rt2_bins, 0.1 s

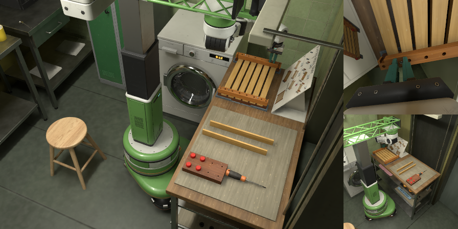R 557 571 937, 0 0 -100, -100 2 0, 15. Base. Camera 673 -1287 2311, -28 62 -73, 91 40 -1

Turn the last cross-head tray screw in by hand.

0 128 129 128 128 128 168 215 128 128 128
